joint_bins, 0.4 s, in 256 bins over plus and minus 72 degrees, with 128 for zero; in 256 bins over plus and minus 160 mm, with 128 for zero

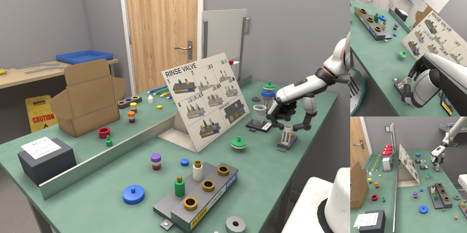R joints 72 11 125 28 67 -143, 305 -325 62, 0 1 -100, 92 38 0, 11, tips 24 42 155, 25 88 157, 9 62 105, -14 57 94, -30 56 85. Torso joints 515. Base. Camera 129 447 452, 60 -68 -42, -76 -65 -3

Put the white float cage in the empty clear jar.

128 127 128 127 129 128 0 128 133 126 129 123 127 128 128 122 128 128 123 129 129 123 128 128 128 128
